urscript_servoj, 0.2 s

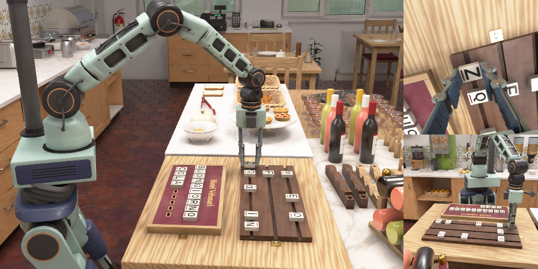R joints 6 49 16 84 -16 50 -57, 603 42 41, 0 0 -100, 95 -30 0, 35. Torso joints 403. Base. Camera 131 -1329 629, 21 92 -33, 97 -22 -1
servoj([0.1134, 0.8527, 0.2874, 1.4598, -0.2861, 0.8705, -1.0009])
rq_move(191)
set_torso([0.403])
set_base([0.000, 0.000, 0.0000])

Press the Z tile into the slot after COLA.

servoj([0.1261, 0.8086, 0.2959, 1.4846, -0.2772, 0.8914, -1.0082])
rq_move(207)
